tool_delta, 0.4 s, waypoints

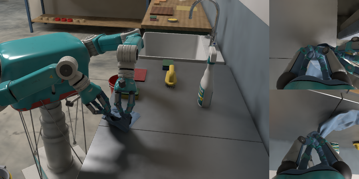R -92 537 759, 60 80 -5, 55 -35 76, 0, tips 0 -3 120, 9 0 128, 0 6 124, -4 0 126. L -29 534 750, -5 87 -48, -78 -33 -53, 4, tips 0 7 124, 8 0 125, 0 -10 122, -8 0 122. Camera 653, 1 50 87, 100 -2 0

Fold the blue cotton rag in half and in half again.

R493442529495496501500t500527476i447500443m500460452r546500447 L511518568494509500496t500466469i458500450m500540458r541500456
